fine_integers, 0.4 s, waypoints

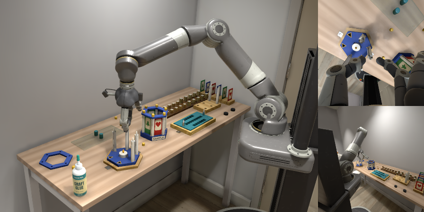R 638 186 146, 2 -7 -100, 16 -98 7, 28, tips 0 -26 175, 30 121 160, 0 25 178, -30 125 157. Base. Camera 173 1352 788, 25 -88 -40, -96 -29 4
63784,18581,14619,30631,2480,162,2764,0,-2641,17534,3034,12102,16028,0,2452,17778,-3034,12483,15692,0,0,0

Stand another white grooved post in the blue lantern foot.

61126,13042,18118,30563,2632,111,2778,0,-2591,17523,3034,12322,15796,0,2466,17772,-3034,12473,15701,23,-1,1
